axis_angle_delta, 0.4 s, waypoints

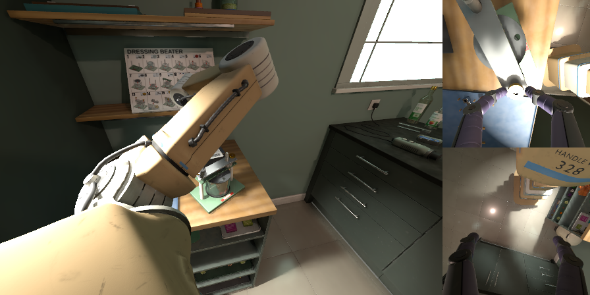R 256 -202 425, 0 0 -100, 0 100 0, 126, tips 0 -74 146, 0 74 147. L 227 543 170, 0 0 -100, -16 -99 0, 31, tips 0 23 146, 0 -24 147. Base. Head 61 31. Camera 62 80 568, 42 75 -52, 87 -49 0

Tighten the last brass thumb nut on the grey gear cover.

right position: 0.0 0.0 0.0; rotation: -0.37 -0.93 -0.01 0.1; index: 0.0 0.0 0.0
left position: 0.0 0.1 -0.1; rotation: -0.04 0.04 1.00 1.6; gripper: 3.3; thumb: 0.0 0.2 0.0; index: 0.0 0.0 0.0
base: 0.0 0.0 0.0
head: 0.0 -0.2
